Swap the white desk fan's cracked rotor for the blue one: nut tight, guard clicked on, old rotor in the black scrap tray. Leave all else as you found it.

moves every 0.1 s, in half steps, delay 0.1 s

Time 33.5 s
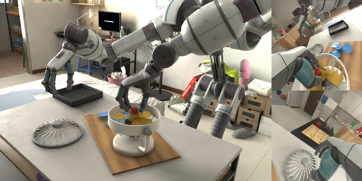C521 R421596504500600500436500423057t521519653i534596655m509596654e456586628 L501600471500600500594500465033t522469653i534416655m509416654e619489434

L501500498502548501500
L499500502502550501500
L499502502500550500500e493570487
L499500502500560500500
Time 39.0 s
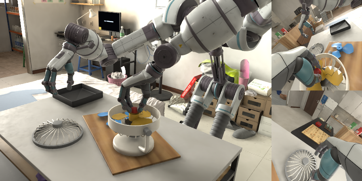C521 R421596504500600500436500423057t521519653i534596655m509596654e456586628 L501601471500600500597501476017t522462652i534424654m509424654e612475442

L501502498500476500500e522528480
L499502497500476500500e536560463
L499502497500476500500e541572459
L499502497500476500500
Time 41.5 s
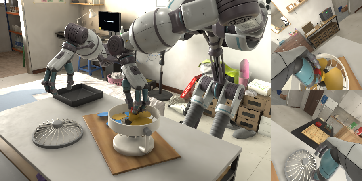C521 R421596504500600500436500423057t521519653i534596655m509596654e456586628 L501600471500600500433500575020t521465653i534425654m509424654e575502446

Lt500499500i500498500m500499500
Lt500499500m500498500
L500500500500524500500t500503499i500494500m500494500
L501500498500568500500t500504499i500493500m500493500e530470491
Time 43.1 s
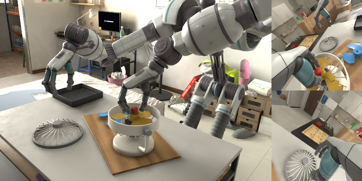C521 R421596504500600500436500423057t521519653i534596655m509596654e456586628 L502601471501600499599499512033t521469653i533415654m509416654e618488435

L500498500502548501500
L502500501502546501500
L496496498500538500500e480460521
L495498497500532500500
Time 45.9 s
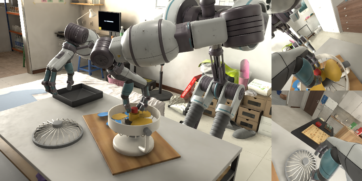C521 R421596504500600500436500423057t521519653i534596655m509596654e456586628 L501600471500600500415500448028t521466654i533416654m509418654e579518441

Lt500500499i500503500m500505500
Lt500501499i500503500m500505500
Li500503500m500505500
Lt500501500i500504500m501500500
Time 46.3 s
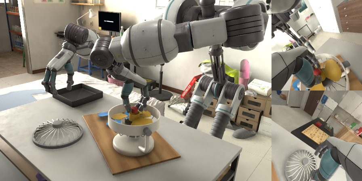C521 R421596504500600500436500423057t521519653i534596655m509596654e456586628 L501600471500600500415500448024t521466653i533420654m509423655e579518441

Lm500499500
Li500504500
Li500504500
Lt500499500i500499500m500501500
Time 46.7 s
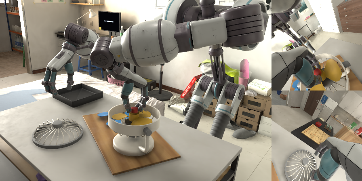C521 R421596504500600500436500423057t521519653i534596655m509596654e456586628 L501600471500600500415500448024t521467653i533424655m509422655e579518441

Lt501492498i500502499m500504498
Lt501488497i499504498m500506497
hold
L500500500500472500500t501488497i499505498m500506498e516498493
L500500500499428502500t501486497i499506499m499507498
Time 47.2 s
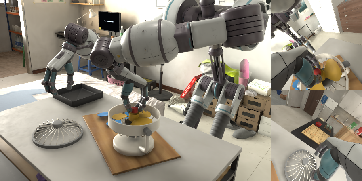C521 R421596504500600500436500423057t521519653i534596655m509596654e456586628 L501601471500600500418500443020t522464652i533424654m509424654e580518441

L501498498499394502500t501483496i499508498m499508497e575508463
L502498496502384501500t501482495m499509496e593504460
L501498498502382501500t502480494i499510497m500510496e608494461
L501498498501382503500t503478493i498511496m500511495e618488464
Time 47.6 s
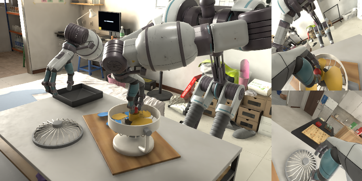C521 R421596504500600500436500423057t521519653i534596655m509596654e456586628 L501600470501600498481499402018t521462652i534424654m509424654e596518434

L501498498501384503500e614476471
L501498498503386504500
L501498498502396505500e591456488
L501496498502412505500
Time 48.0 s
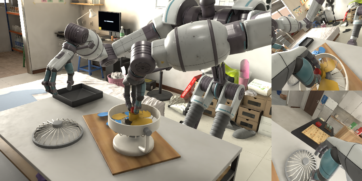C521 R421596504500600500436500423057t521519653i534596655m509596654e456586628 L501600470501600499556498417018t521462652i533424654m509424654e616512429

Re500500500 L501496498500424504500e541426509
L499498497501434503500
L499496497499450502500e501420519
L499498497499466502500e491430520
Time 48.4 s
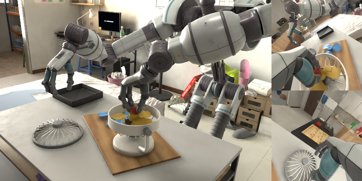C521 R421596504500600500436500423057t521519653i534596655m509596654e456586628 L501600471501600500587499451018t521462652i533424654m509424654e621497432

L499498497499474502500
L502498496499474502500
L500498496499474502500
L500498496497474501500
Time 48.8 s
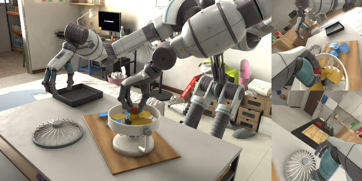C521 R421596504500600500436500423057t521519653i534596655m509596654e456586628 L501600471500600500595500468018t521462652i534424654m509424654e617484437

L500496496497474501500e452412551
L502498496498474499500e468438537
L503500499500470500500e509504496
L501500498500458500500e547572455
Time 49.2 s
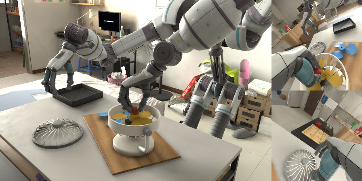C521 R421596504500600500436500423057t521519653i534596655m509596654e456586628 L501600471501600500599499487018t521462652i533424654m509424654e611473443

L502498496499446502500e560612440
L500496496499442502500e542602452
L500498496497436501500
L499498497497420501500e473538492
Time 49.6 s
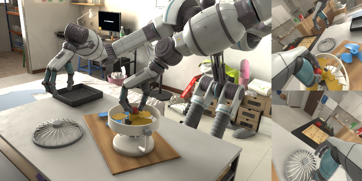C521 R421596504500600500436500423057t521519653i534596655m509596654e456586628 L501600471501600501597499526018t522462652i534423654m509424654e619491434

L499498497497404501500
L499498497497392501500e413512514
L499498497497386501500e390504526
L501498498497384501500e382500536
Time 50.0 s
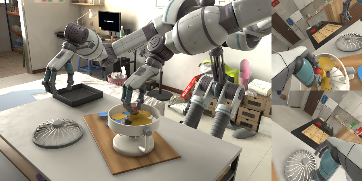C521 R421596504500600500436500423057t521519653i534596655m509596654e456586628 L501600470499600501555499584018t522463652i533424654m509425654e603495436

L501498498496392498500
L501498498496428498500
hold
hold
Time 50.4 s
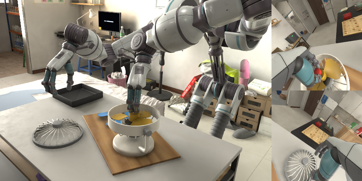C521 R421596504500600500436500423057t521519653i534596655m509596654e456586628 L501599470499600500506501600018t522463652i533424654m509425654e590497440

L503498499
hold
hold
L500502500501500498500
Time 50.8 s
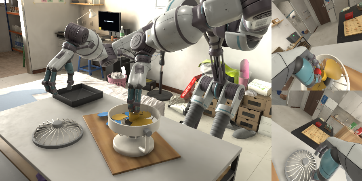C521 R421596504500600500436500423057t521519653i534596655m509596654e456586628 L502599470499600499506501600018t522463652i533424654m509425654e589497440

hold
L503482499
L506448494500502500500e522468501
R523500492500498500500 L514436474500508500500e552458492
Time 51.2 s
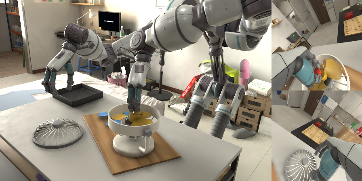C521 R421596504500600500436500423057t521519653i534596655m509596654e456586628 L502595469500600499506501600017t522462652i533425654m509426653e591494440

R560498478500494500500 L532456447500520500500m499509497e581472481
R592500466500490500500 L548486421501528498500e609494468
R601498457500488500500 L554496406500530500500e624506465
R601502457502488501500 L554502406502530501500e628512470
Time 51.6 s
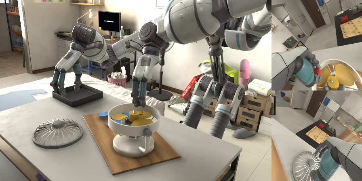C521 R436596498500600500441500419057t521519653i534596655m509596654e458589624 L510589456500600499523501597016t522462652i533424654m508426654e611491435

R597498460500490500500 L552500410500530500500e627514476
R598500463501490498500 L551500412500532500500e625516484
R597498464500490500500 L551498412500532500500e629540484
R599500461500488500500 L553498408500530500500e630556487
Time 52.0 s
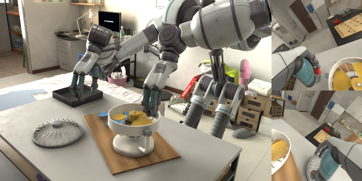C521 R456596490500600500447500415057t521519653i534596655m509596654e460592615 L520589438501600499544500590016t522462652i533424654m508426654e636495431

R600500459500488500500 L554502406501530503500e625552496
R599498461501488498500 L554500406501530503500e611536506
R598500463501490498500 L552502410500530500500
R596498462500490500500 L539498428500524500500
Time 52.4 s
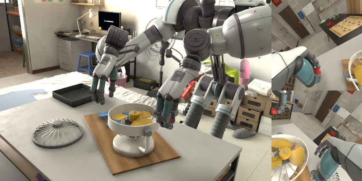C521 R476595482500600500454500411057t521519653i534596655m509596654e463595604 L531589419500600500562500579016t522462652i533424654m508426654e659504432

R598500463500488500500e519506440 L520500463
R598500463501488498500 L505500491499504502500t500480493
R595500463501488498500
R575500471 L499500502
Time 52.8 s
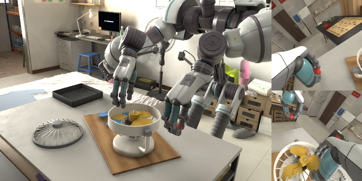C521 R496595475500600500461500408057t521519653i534596655m509596654e468597591 L534589414500600499566501575016t521461652i533424654m508425654e663506432

R541500484500496500500
hold
hold
hold
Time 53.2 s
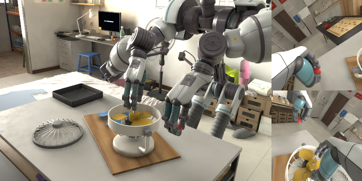C521 R501595472500600500462500407057t521519653i534596655m509596654e470597588 L534589414500600499566501575016t521461652i533425654m508425654e664506432

hold
hold
R502500496
hold
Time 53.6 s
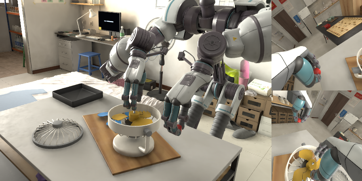C521 R501595472500600500462500407057t521519653i534596655m509596654e470597588 L534589414500600499566501575016t521461652i533425654m508425654e663506432

hold
hold
R496518495t500503500i500497500m500497500
R496538491t501510499i500495499m500496499
R495546493t500501500i500499500m500499500
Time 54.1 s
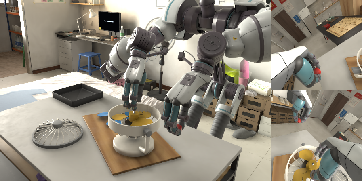C521 R501597472500600500462500407054t521521653i534595655m509595654e471599588 L534589414500600499566501575016t521461652i533425654m508425654e663506432

R497538496t500504500i500498500m500498500
R498530499t501515498i499492499m499492499
R500522500t500502500i500499500m500499500
R500510500t500496501m500502501
